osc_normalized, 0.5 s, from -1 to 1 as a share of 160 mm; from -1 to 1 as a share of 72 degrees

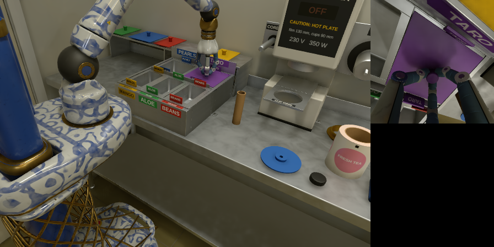R 566 -153 991, 4 -3 -100, 1 -100 3, 11, tips 0 -14 144, 12 7 145, -11 7 145. Base. Camera -368 -646 1425, 70 44 -56, 56 -83 5

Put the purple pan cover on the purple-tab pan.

[0.001, 0.001, -0.011, 0.000, 0.000, 0.000, 0.80, 0.000, -0.144, 0.079, 0.185, 0.101, 0.137, -0.175, 0.109, 0.138, 0.000, 0.000, 0.000]
